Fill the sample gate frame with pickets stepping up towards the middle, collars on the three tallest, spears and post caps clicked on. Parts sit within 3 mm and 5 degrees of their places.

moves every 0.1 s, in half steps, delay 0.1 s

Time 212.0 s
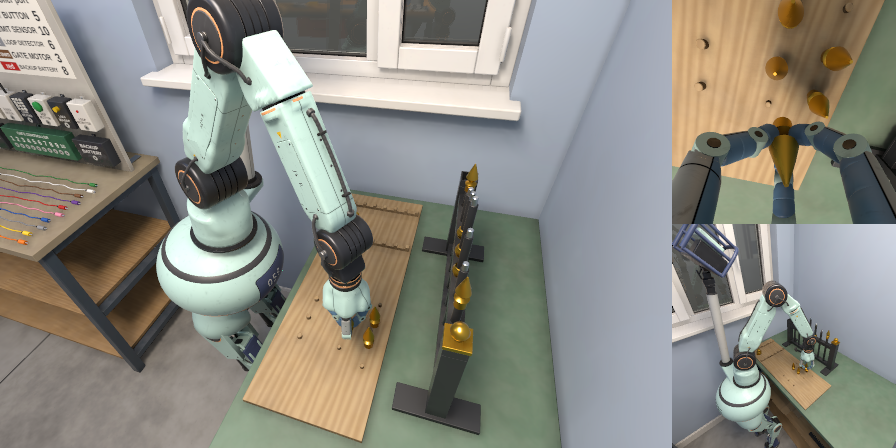C542 R497667358501600502584500446011t500486646i512507646m488507646e460534393

R574402492502488499500
R575400494501488497500
R573400495501490497500
R573400495500490496500
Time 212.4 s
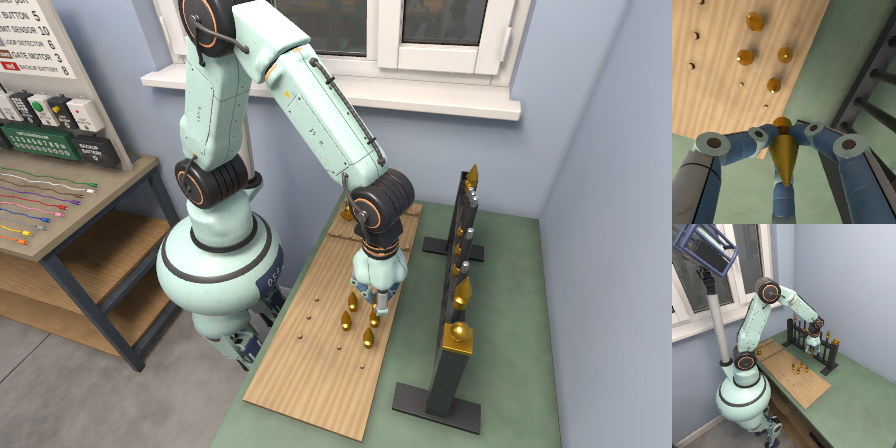C542 R513645357502600502589500455011t500486646i511507646m488507646e457531399

R573400495500488496500
R573400495498490497500
R573404495497490495500
R576414496497490495500
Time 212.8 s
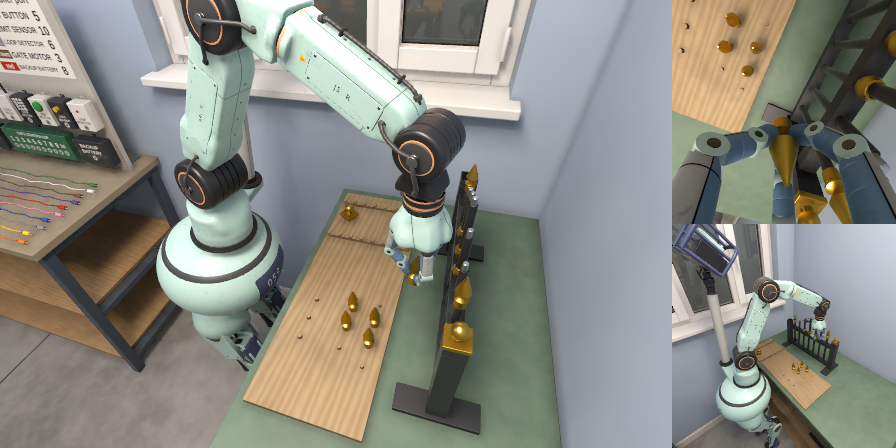C542 R529622356504600501592497462011t500486646i511507646m488507646e458531401

R573428495498490497500
R562458495499492498500
R548486496499494498500
R529504498
